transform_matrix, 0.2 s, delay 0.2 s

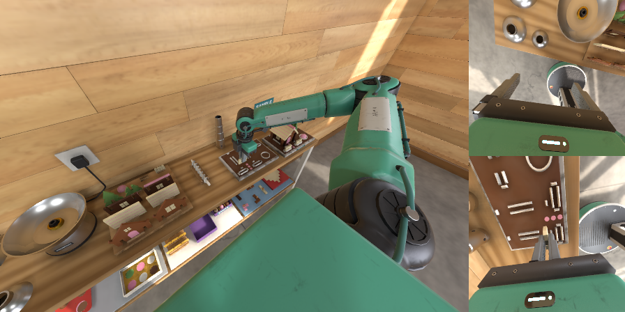R 477 -394 77, 3 0 -100, -100 6 -3, 8. L 449 373 315, 0 0 -100, 0 -100 0, 110. Base. Camera 117 -51 600, 54 -44 -71, -63 -78 0
right matrix: -0.056 -0.998 0.030 0.477 -0.998 0.056 0.002 -0.394 -0.004 -0.030 -1.000 0.077; gripper: 0.008
left matrix: 1.000 0.000 -0.004 0.449 0.000 -1.000 -0.002 0.373 -0.004 0.002 -1.000 0.315; gripper: 0.110
base: 0.000 0.000 0.000

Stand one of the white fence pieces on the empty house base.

right matrix: -0.063 -0.998 0.010 0.442 -0.998 0.063 0.000 -0.457 -0.001 -0.010 -1.000 0.066; gripper: 0.007
